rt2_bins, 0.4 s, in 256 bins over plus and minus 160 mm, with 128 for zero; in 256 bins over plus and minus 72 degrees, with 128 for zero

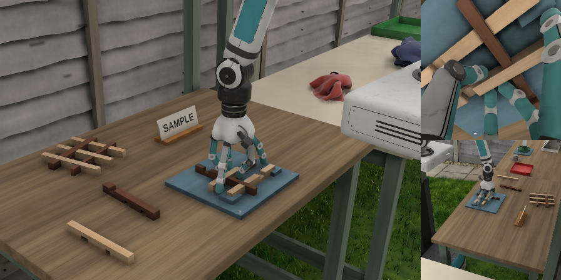R 482 126 893, -2 0 -100, 100 9 -2, 22, tips 0 -20 147, 91 -30 145, 11 15 146, -11 15 146, -91 -30 144. Base. Camera -234 963 1489, 62 -66 -42, -72 -69 2

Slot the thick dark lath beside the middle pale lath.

0 128 128 132 128 128 128 208 128 128 128 139 124 120 128 128 128 128 128 128 116 124 119 128 128 128
